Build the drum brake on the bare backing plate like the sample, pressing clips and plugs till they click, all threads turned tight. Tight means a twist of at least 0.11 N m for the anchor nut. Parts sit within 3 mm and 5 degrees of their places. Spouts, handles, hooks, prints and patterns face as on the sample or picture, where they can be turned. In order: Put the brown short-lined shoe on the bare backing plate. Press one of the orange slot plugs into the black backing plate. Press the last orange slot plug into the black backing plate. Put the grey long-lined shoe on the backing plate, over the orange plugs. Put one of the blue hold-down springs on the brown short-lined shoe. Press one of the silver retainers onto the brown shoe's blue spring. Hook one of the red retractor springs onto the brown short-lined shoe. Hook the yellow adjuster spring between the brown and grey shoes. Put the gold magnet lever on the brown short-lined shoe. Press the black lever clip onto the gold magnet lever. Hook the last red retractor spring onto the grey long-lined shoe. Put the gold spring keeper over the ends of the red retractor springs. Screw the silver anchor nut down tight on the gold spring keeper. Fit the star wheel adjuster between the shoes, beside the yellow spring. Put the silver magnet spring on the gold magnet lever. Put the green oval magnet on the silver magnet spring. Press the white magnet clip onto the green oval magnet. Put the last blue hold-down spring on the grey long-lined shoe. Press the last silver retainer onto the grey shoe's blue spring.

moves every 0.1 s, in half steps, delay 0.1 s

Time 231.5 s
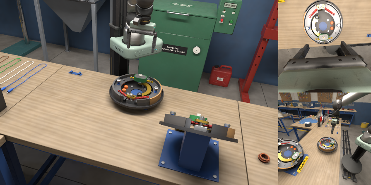C534 R512613510499600498404500527110e503523596

hold
hold
hold
hold
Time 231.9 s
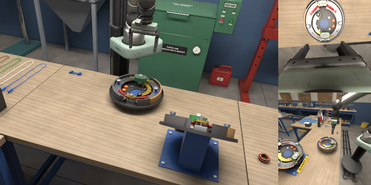C534 R513613511500600500404500527110e503523595

hold
hold
hold
hold
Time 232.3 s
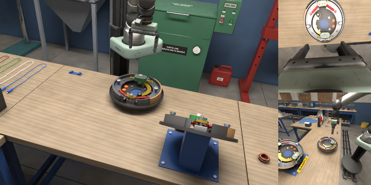C534 R513613511500600500404500527110e503523595

hold
hold
hold
hold
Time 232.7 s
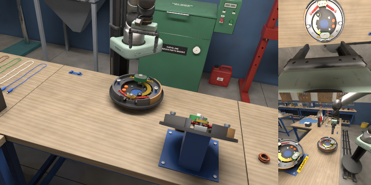C534 R513613511500600500404500527110e503523595

done
